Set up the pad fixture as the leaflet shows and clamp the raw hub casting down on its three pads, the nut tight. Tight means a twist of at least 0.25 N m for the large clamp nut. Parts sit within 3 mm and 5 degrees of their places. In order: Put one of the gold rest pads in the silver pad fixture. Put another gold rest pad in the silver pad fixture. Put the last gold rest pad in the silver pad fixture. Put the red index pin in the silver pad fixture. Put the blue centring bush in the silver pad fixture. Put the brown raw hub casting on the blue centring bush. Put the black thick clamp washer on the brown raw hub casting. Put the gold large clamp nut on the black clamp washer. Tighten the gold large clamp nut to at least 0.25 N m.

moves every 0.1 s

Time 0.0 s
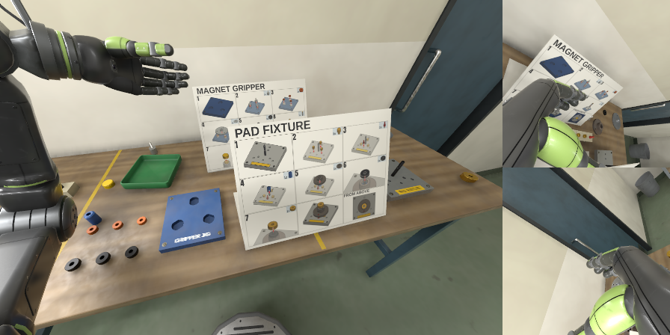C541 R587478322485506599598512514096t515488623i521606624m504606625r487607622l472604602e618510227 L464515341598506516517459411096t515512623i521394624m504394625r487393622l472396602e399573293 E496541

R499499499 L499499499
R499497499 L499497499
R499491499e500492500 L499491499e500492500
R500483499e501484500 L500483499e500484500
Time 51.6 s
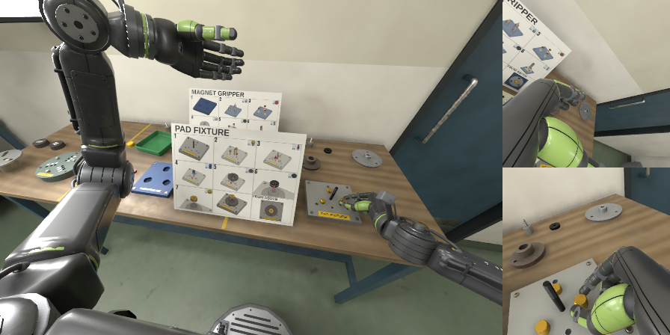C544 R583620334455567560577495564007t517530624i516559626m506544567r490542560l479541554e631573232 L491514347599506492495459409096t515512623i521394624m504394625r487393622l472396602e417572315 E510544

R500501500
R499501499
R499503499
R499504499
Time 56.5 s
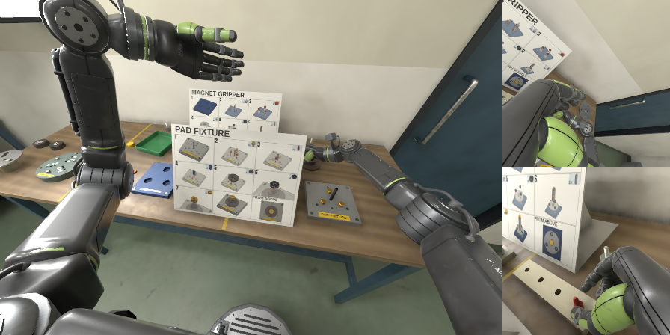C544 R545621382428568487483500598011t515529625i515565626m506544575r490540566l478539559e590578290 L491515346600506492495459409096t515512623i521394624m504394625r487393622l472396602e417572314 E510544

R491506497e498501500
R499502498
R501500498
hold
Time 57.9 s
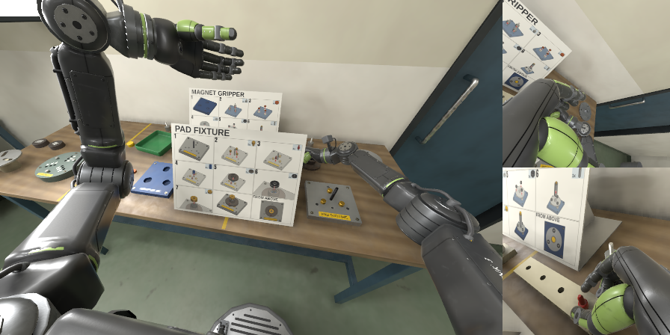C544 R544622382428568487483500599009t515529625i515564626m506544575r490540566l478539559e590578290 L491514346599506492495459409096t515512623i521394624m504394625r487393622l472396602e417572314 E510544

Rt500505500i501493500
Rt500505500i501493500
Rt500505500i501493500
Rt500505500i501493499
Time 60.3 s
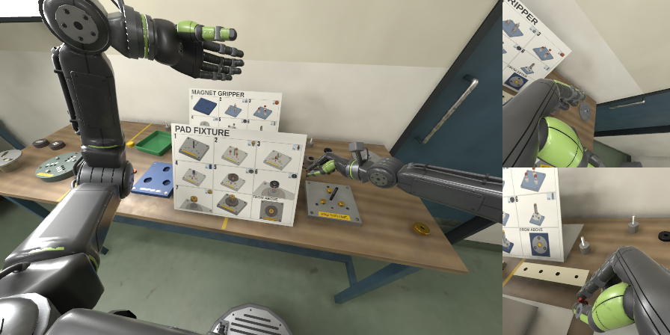C544 R555607357429568515520499598000t515534625i517551625m506545562r490543556l478542551e622551264 L491514347599506492495459409096t515512623i521394624m504394625r487393622l472396602e417572315 E510544

R509497470499509501500t502507498i500499499m500499503r500499502l501499502e517522468 Le500499500
R511497471500510500500m500499504r500499503l501499503
R514500467500512500500t502508498r500499503
R517502460500515500500m500500502
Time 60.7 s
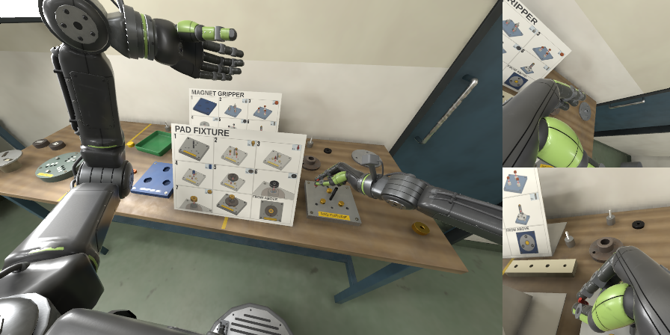C544 R560607344432568526536500593000t515533625i517551625m506544566r490542559l479541553e629560249 L491514346599506492495459409096t515512623i521394624m504394625r487393622l472396602e417572315 E510544

R520505460500517500500
R520508467500516500500t502509497i500498499m500500501l500500501
R519513479500513500500t502510497
R517516491500511501500t502511497i501497499m500500499r500500499l500500499
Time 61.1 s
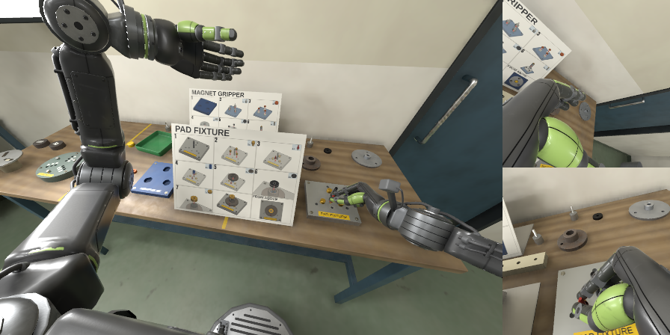C544 R570611331440568541557500582000t516534625i517551625m506544567r490542559l478541554e632563234 L491514347599506492495459409096t515512623i521394624m504394625r487393622l472396602e417572315 E510544

R513515498500509501500t501509498i500498499l500500499
R507513501500506500500
R503509501500503499500
hold
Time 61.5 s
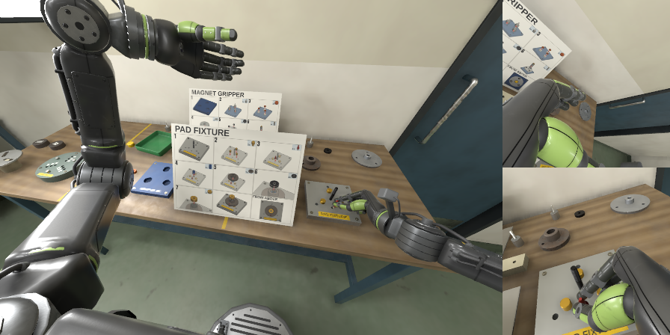C544 R574617331444568547564500577000t515534625i517551625m506544566r490542559l478541553e632566233 L491515347599506492495459409096t515512623i521394624m504394625r487393622l472396602e417572315 E510544

Rt501508498i500499499m500500501r500500501
Rl501500501
hold
Rm500500501r500500501
R499499500
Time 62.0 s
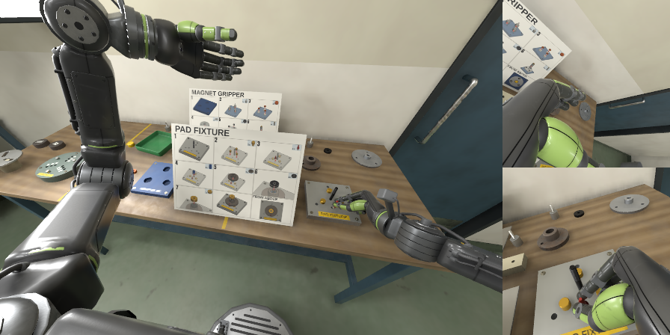C544 R574617331444568547564500577000t515534625i517551625m506544567r490542560l479541554e632566233 L491514347599506492495459409096t515512623i521394624m504394625r487393622l472396602e417572315 E510544

hold
R499499500
hold
hold
R499499500499500500500
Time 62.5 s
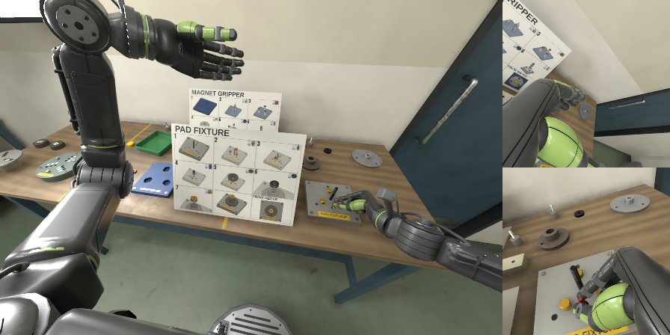C544 R574617331444568547564500577000t515534625i517551625m506544568r490542560l479541554e632566233 L491515347599506492495459409096t515512623i521394624m504394625r487393622l472396602e417572315 E510544

R500500502495501500500
R501501503491500501500
R500500503492500501500
R499500501496500500500
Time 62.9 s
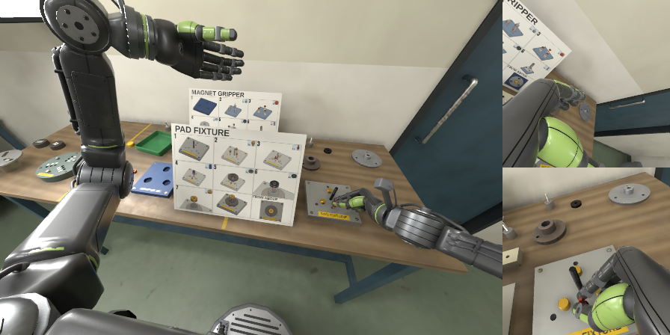C544 R574618332443572540565509576000t515534625i517551625m506544568r490542560l479541554e632565236 L491515347599506492496459409096t515512623i521394624m504394625r487393622l472396602e417572315 E510544

R499502499
R499503499
R499504499
R500506499e500498503
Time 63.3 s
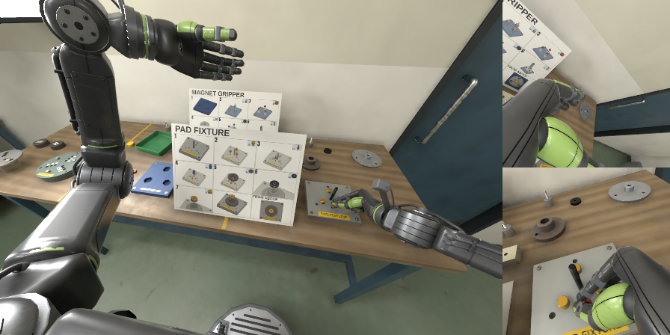C544 R574620332444572540565509576000t516537624i517549625m506544568r490542560l479541554e632565237 L491514347599506492495459409096t515512623i521394624m504394625r487393622l472396602e417572315 E510544

R500507499t500508499i501497499e499499504
R499506499i500497499
Rt500508499i501496499
Rt499507498i500498499
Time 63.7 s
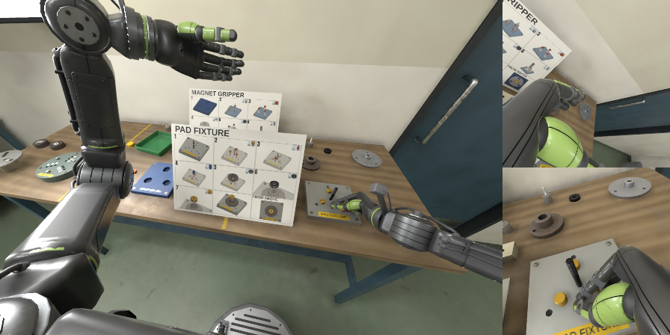C544 R574622332444572540565509576000t516538625i517549625m506544568r490542560l479541554e631566238 L491515347599506492495459409096t515512623i521394624m504394625r487393622l472396602e417572315 E510544

Ri500498500m500500501r500499501l500499501
Rt500510497i501492497
Rt501510497i502490497m500500498r499500498l500500499
Rt501505499i501495499
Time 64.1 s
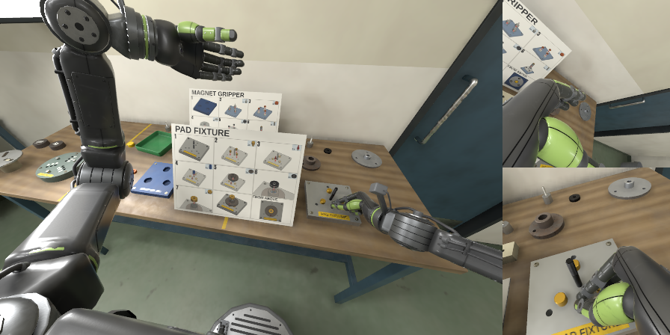C544 R574622332444572540565509576000t515540625i517550625m506544567r490541560l478540554e631566238 L491515347599506492495459409096t515512623i521394624m504394625r487393622l472396602e417572315 E510544

Rt500502499i501500500m500500501r500500501l501500500
Rt500504498i500498499l501500502
Rt500503499i500499500m500500504r500499503l500499503
Rr500500502
Rm500500502r500500502
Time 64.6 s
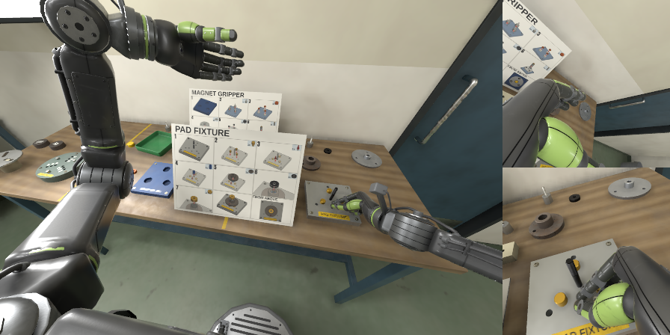C544 R574622332444572540565509576000t515539625i517550625m506544570r490541562l478539556e631566238 L491515347599506492495459409096t515512623i521394624m504394625r487393622l472396602e417572315 E510544

Rt501505498i501497499r500500501
Rm500500499r500500499l501501499
Rm500500498
Rt500504499i500498499
hold
Ri500499500
Rt500504499i500501500m500500501
Rr500500501l500500501
hold
Rm500500501
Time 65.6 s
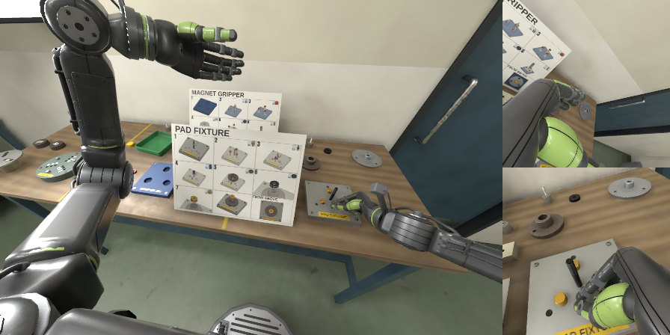C544 R574622332444572540565509576000t515538625i518549625m506544570r490541563l479540557e631566238 L491515347599506492495459409096t515512623i521394624m504394625r487393622l472396602e417572315 E510544

Ri500501500l500499501
Rm500500501
Rt500503499r500500501
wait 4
Rr500500499
Rt500504498
hold
hold
Rt500505499i500500499m500500499r500500499l501501499
Rm500500498l500501498
Rr500500498e499508498
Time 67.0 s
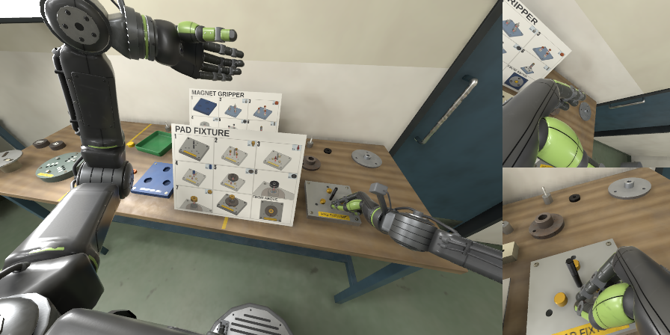C544 R574622332444572540565509576000t514538624i518549625m506544570r490541562l479540556e631565238 L491515347599506492495459409096t515512623i521394624m504394625r487393622l472396602e417572315 E510544

R499499500t500504499i500501500l500500499e499515495
Re498516495
Re498516494
Rr500500501e497516494
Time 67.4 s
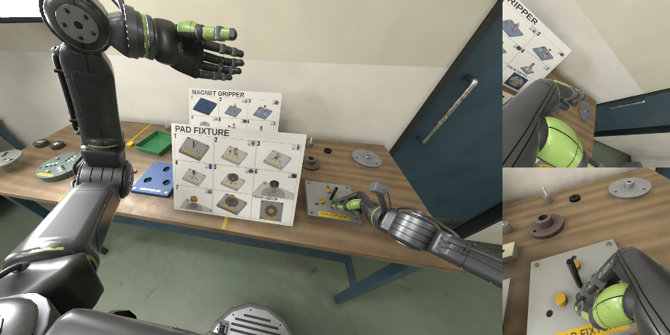C544 R574622332444573540565509576000t514538624i518549625m506544569r490541561l478540555e631572235 L491514347599506492495459409096t515512623i521394624m504394625r487393622l472396602e417572315 E510544

Rt500503498e497516494
R500498499i500502500e496517494
Rt500504498i500501500e495519494
Rr500500499e494520494
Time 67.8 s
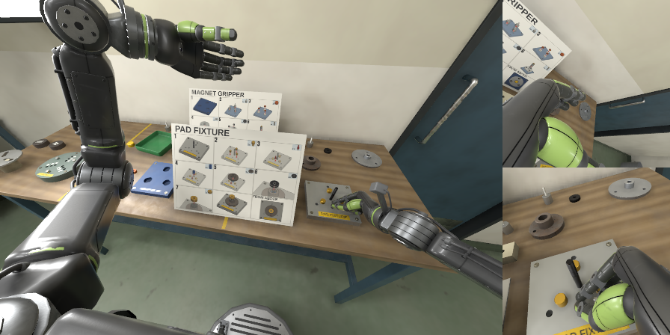C544 R574622332444573539564509576000t514537623i518549625m506544569r490541562l479540555e629579232 L491514347599506492495459409096t515512623i521394624m504394625r487393622l472396602e417572315 E510544

Re493521494
R500499500m500500499e492522494
Re490525494
Re487527494
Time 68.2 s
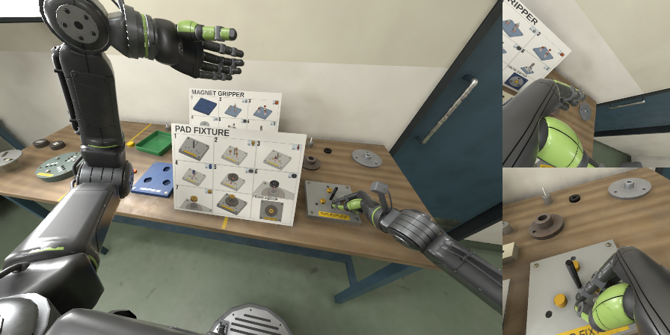C544 R574622332443573539564509576000t514537623i518548625m506544568r490541561l479540555e626588229 L491514347599506492495459409096t515512623i521394624m504394625r487393622l472396602e417572315 E510544

Re485529494
R500498499501501500500r500501500e482530494
Re479532495
R500498500e475533497
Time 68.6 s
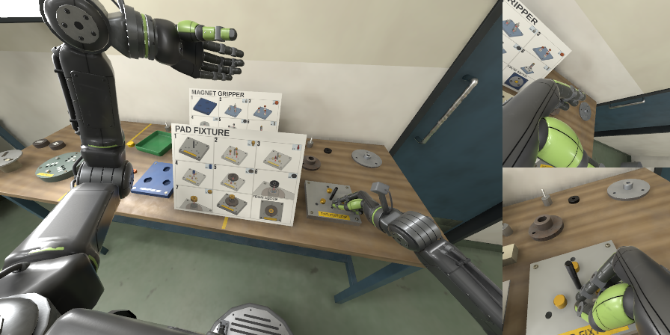C544 R574622332443572540565509576000t514537623i518548625m506544568r490541561l479540555e618601226 L491514347599506492495459409096t515512623i521394624m504394625r487393622l472396602e417572315 E510544

Re472533499
Re470531500
Ri500502500e479521501
R500499499i500502500
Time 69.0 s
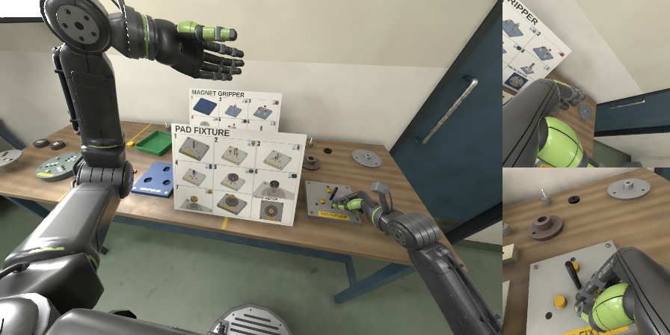C544 R574622332443572539564509576000t514537623i518549625m506544568r490541561l479540555e607613226 L491514347599506492495459409096t515512623i521394624m504394625r487393622l472396602e417572315 E510544

Ri500502500
Ri500502500
Rt500503499i500502500
R499498499i501502500
R499493499t500499499i500507501m500500502r500499501l500500501
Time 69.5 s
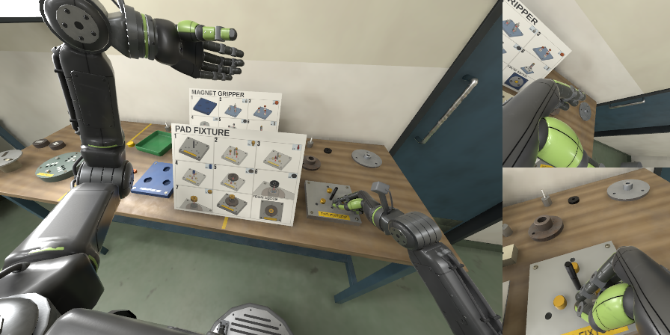C544 R574622332443572539564509576000t514537623i519549625m506544568r490541561l479540555e607614226 L491514347599506492495459409096t515512623i521394624m504394625r487393622l472396602e417572315 E510544

R501487498t500492500i499515502m500500504r500499503l500500502
R505481496t500488500i498520501m500500506r500499505
R510478492t500490501i497515500l500500502
R518479486i498507499l500500502
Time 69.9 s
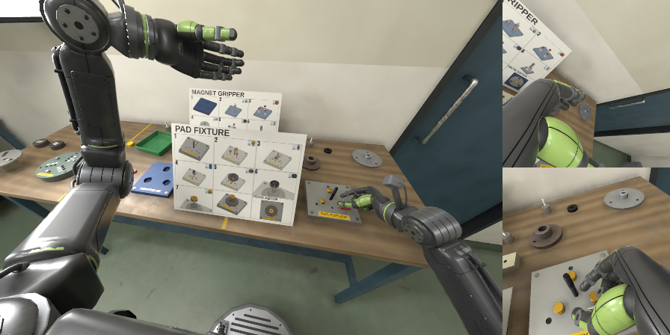C544 R577614330443572540565509576014t514527624i516567626m506544574r491540566l478540558e610611226 L491514347599506492495459409096t515512623i521394624m504394625r487393622l472396602e417572315 E510544

R523484482t501499501
R524489483t501501500
R519493486i499500500l501499501
R510497492t500502500
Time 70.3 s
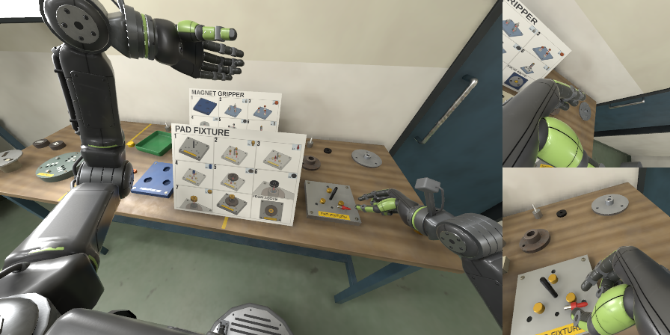C544 R586610324443572540564509576014t515527624i516567626m506544574r490540566l478540559e616604218 L491514347599506492495459409096t515512623i521394624m504394625r487393622l472396602e417572315 E510544

hold
hold
R499499499
hold
hold
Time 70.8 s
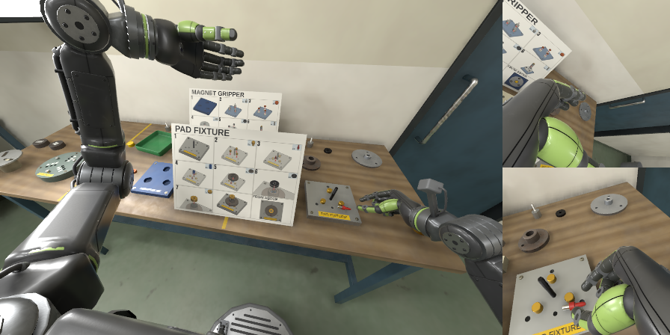C544 R587610324443572540564509576012t515528624i515567626m506544574r491540566l479539560e616604216 L491514347599506492495459409096t515512623i521394624m504394625r487393622l472396602e417572315 E510544

R500499499501497500500
R501501501502493500500
R504504502503489500500
R506507503504486500500
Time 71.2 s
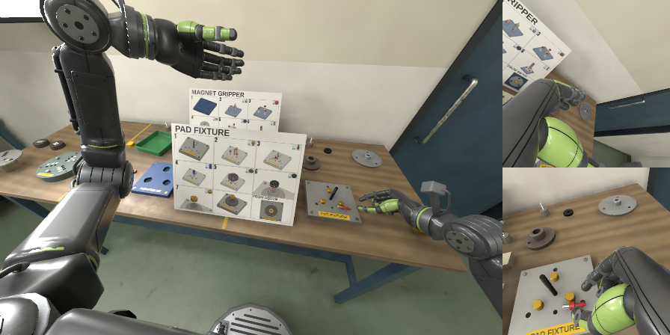C544 R587611324439571535556507582012t515528624i515567626m506544574r491540566l479539560e617602215 L491514347599506492495459409096t515512623i521394624m504394625r487393622l472396602e417572315 E510544

R509510505504485501500t500501500
R511512506504485501500
R511511507505487501500
R509510506504490501500
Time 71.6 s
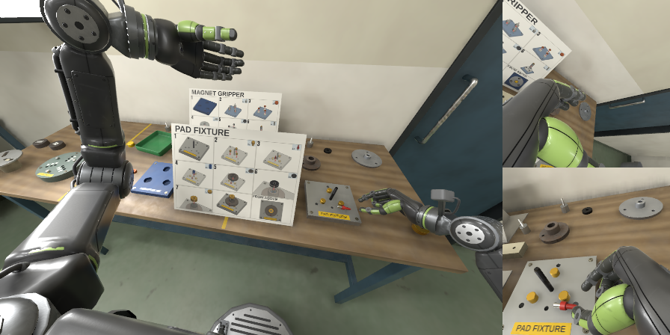C544 R592616327431568526537502593012t515529624i515567626m506544574r491540566l479539560e619600217 L491514347599506492496459409096t515512623i521394624m504394625r487393622l472396602e417572315 E510544

R505507503503492501500
R502503501502494500500
R500500500
hold
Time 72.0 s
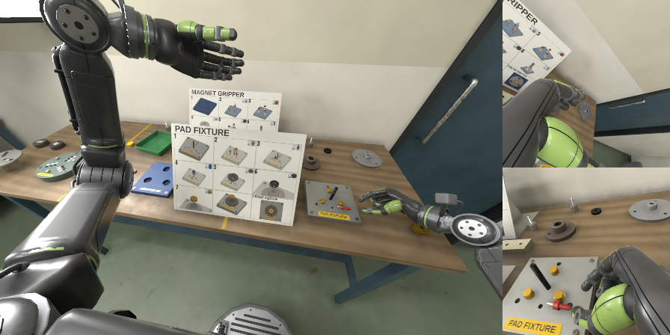C544 R593618328429567521529500596011t515529624i515567626m506544574r491540566l479539560e618601219 L491514347599506492495459409096t515512623i521394624m504394625r487393622l472396602e417572315 E510544

hold
hold
R490506500500499500500
R482512501
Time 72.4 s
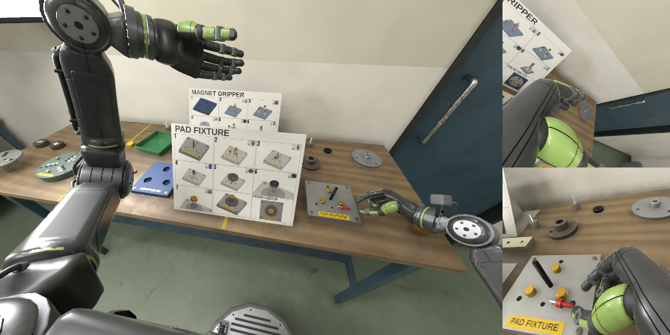C544 R591620328429567521528500596011t515529624i515567626m506544574r491540566l479539560e617602219 L491514347599506492496459409096t515512623i521394624m504394625r487393622l472396602e417572315 E510544

R480513502
R484511503
R490508502
R497504500
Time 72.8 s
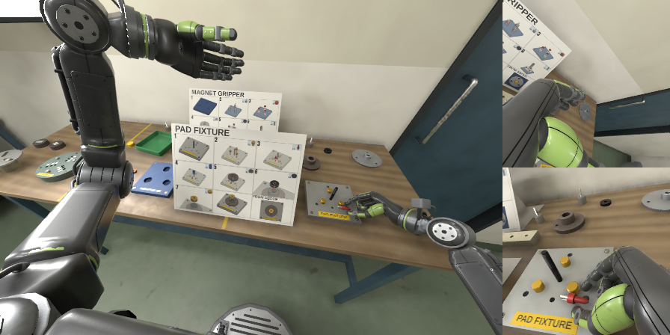C544 R585625329429567521528500596011t515529624i515567626m506544574r491540566l479539560e615605220 L491514347599506492495459409096t515512623i521394624m504394625r487393622l472396602e417572315 E510544

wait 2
Ri499499500
hold
Rt499504500i500494500
hold
Ri501493499
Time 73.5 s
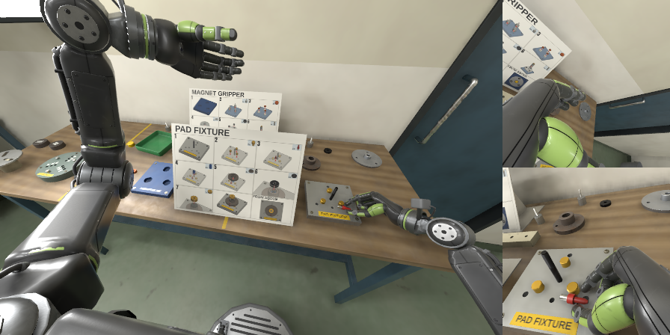C544 R586625329429567521528499596007t516531624i515563626m506544574r491540566l479539560e615606220 L491514347599506492495459409096t515512623i521394624m504394625r487393622l472396602e417572315 E510544

R499500498t500504500i501493500
R499500498499499500500t499504500
Rt499504500i500495500
R500500499500500500500t499504500i501493499
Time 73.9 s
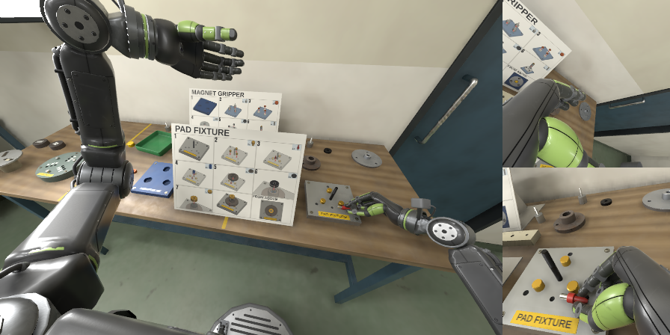C544 R585625329428567520527500596000t516535625i516557626m506544574r491540566l479539560e615605220 L491514347599506492495459409096t515512623i521394624m504394625r487393622l472396602e417572315 E510544

Rt499505500
Rt499503499i501496499
Rt499507497i501493497m500500498r500500498l500501498
Rt499509496i501491496m500500497r500500497l500500497
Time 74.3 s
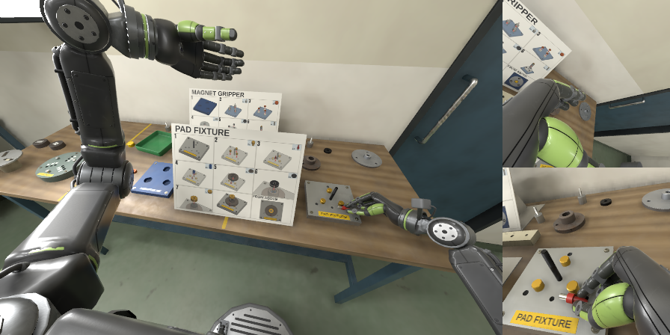C544 R585625329428567520527500596000t517536625i517555626m506544574r491540566l479539559e615605220 L491514347599506492495459409096t515512623i521394624m504394625r487393622l472396602e417572315 E510544

Rm500500497l501500497
Rt499510497i501491497m500500497r500500497l501500497
Ri501492498m500500497r500500497
Rm500500497l500500498
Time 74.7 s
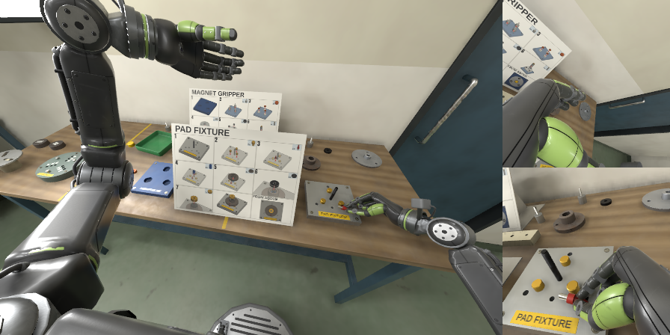C544 R586625329428567520527500596000t516537624i516553625m506544570r491540562l479539555e615605220 L491514347599506492495459409096t515512623i521394624m504394625r487393622l472396602e417572315 E510544

Rm500500497r499500497l500500498
hold
Rt499507498i501494498m500500497r500501497l500501498
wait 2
R500500498r499502500l500501500
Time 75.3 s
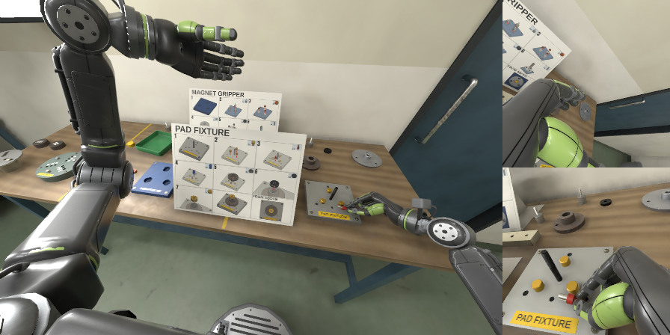C544 R586625329428567520527500596000t517538624i516553626m506544565r491541558l479540553e615605220 L491514347599506492495459409096t515512623i521394624m504394625r487393622l472396602e417572315 E510544

R502501497
R504501495
R505501494
R505501494
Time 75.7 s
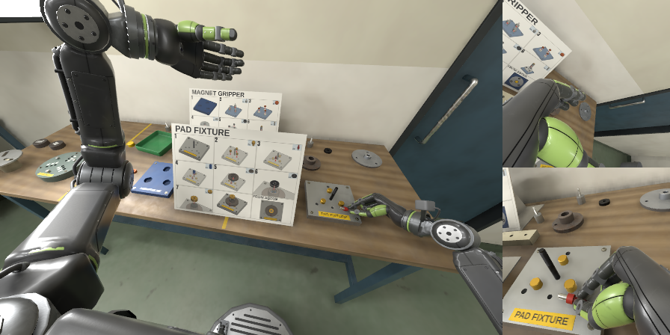C544 R587625328428567520527500596000t517538624i516553626m506544565r490542558l478541553e615605219 L491514347599506492495459409096t515512623i521394624m504394625r487393622l472396602e417572315 E510544

R505501494
R504501495
R503501496
hold
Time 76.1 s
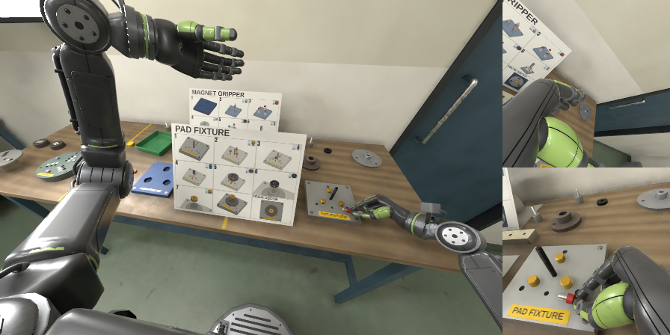C544 R589625326428566520527500596000t517538624i516553626m506544565r490542558l478541553e616604217 L491514347599506492495459409096t515512623i521394624m504394625r487393622l472396602e417572315 E510544

hold
hold
R500500499t499503499i500496499
R500499499t501500500i500501500
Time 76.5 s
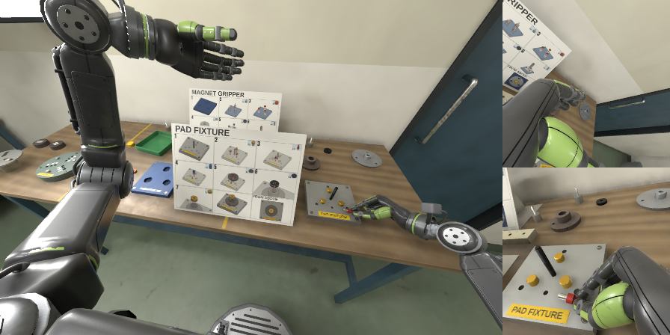C544 R589625326428567520527500596000t517538624i516553626m506544565r490542558l478541553e616604217 L491514347599506492495459409096t515512623i521394624m504394625r487393622l472396602e417572315 E510544

Rt500498500i500502500
R500498499t500496500i500504500
R500497499t499489500i499512499m500500502r500500502l500500502
R499496499t498485500i498515499m500499505r500500503
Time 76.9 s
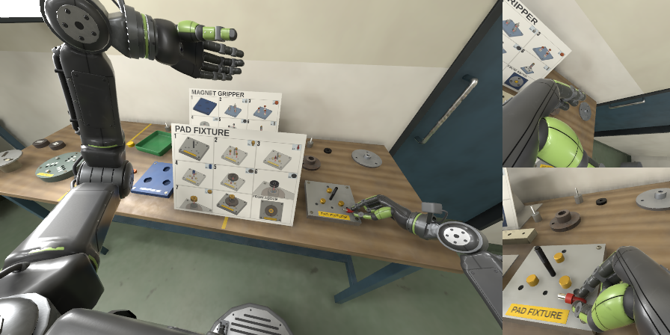C544 R589624326428567520527500596002t517534624i516558626m506544566r490542559l478541553e616604217 L491514347599506492495459409096t515512623i521394624m504394625r487393622l472396602e417572315 E510544

R499496499t499491500i499511499m500500504r500498506l501497503
Rt499497500m500501504l501498503
R499498499m500501503l500499504
Rr500500502
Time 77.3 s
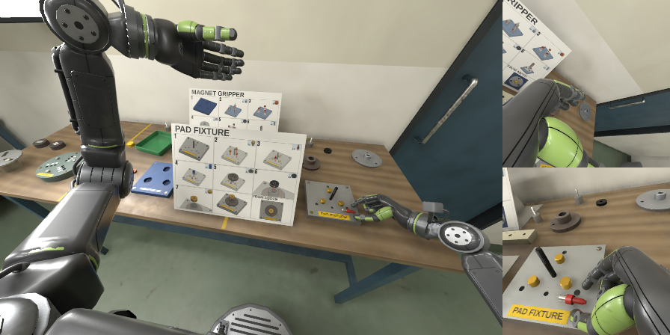C544 R589624326428567520527500596017t515525624i515569625m507544571r490540564l479539557e616604217 L491514347599506492495459409096t515512623i521394624m504394625r487393622l472396602e417572315 E510544

Rm500500502r500500502l500500502
Rm500500502
hold
Rt500503500i500497500
R495499500
R492499501500499500500
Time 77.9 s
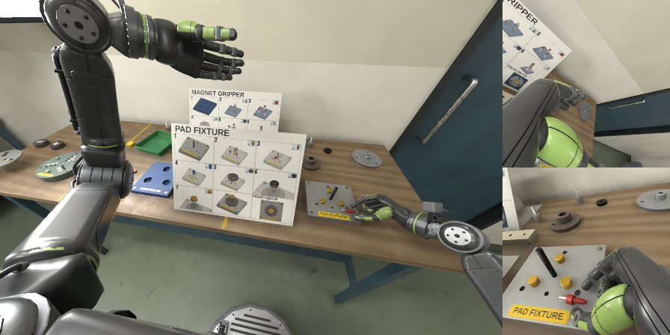C544 R588624326428567520527500596014t515527624i515567625m507544574r490540566l478539559e616604217 L491514347599506492495459409096t515512623i521394624m504394625r487393622l472396602e417572315 E510544

R491500502500498500500t500502500i500499500
R492501502t500506499i500496499m500500499r500500498l501500499
R494502501t500501500i500500501m500500501r501500500l501500500
Rt500504499i500496499m500499499r500500499l501500499
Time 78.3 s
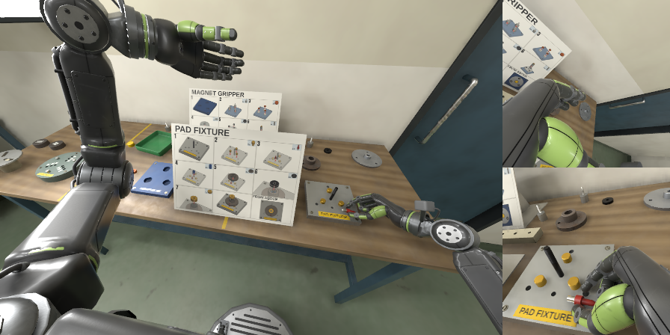C544 R585624327428567519526500597008t516531624i515565625m507544573r490540565l479539559e615605219 L491514347599506492495459409096t515512623i521394624m504394625r487393622l472396602e417572315 E510544

R498500499t500506499i501494499m500500497r500500497l501500497
Rt499497500i499500500m500500501r500500501l500500501
Rt498495501i499503501
Rt498493501m499500502r500500502l500500502
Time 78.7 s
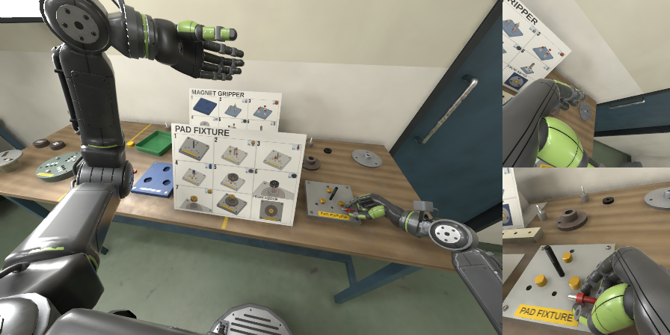C544 R585625327428567519526500597006t516533623i515564625m507544574r490540566l479539559e615605219 L491514347599506492495459409096t515512623i521394624m504394625r487393622l472396602e417572315 E510544

Rt498493502m499500501l500500501
Rt498492502
R499500498t498492502
Rt497492501
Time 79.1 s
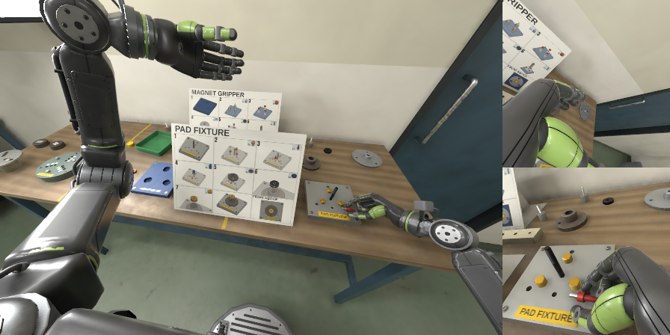C544 R585625327428567519526500597011t517529625i515565625m506544574r490540566l479539560e615605219 L491514347599506492495459409096t515512623i521394624m504394625r487393622l472396602e417572315 E510544

hold
hold
Rt497500500i500498500
Rt498505500i500496500
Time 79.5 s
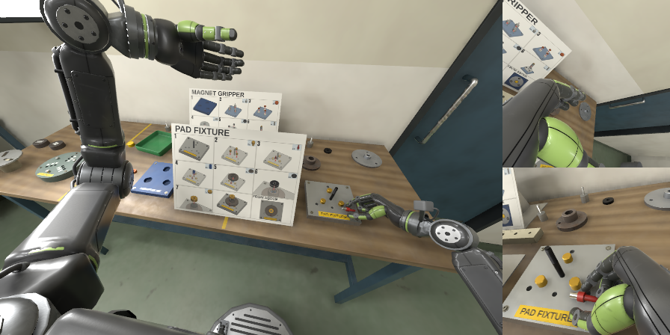C544 R585624327428567519526500597013t516526625i515565625m506544574r490540566l479539560e615605219 L491514347599506492495459409096t515512623i521394624m504394625r487393622l472396602e417572315 E510544

Rt498506500
Rt499507499i501495500
Rt498507499i500495500
Rt498506499i501495500
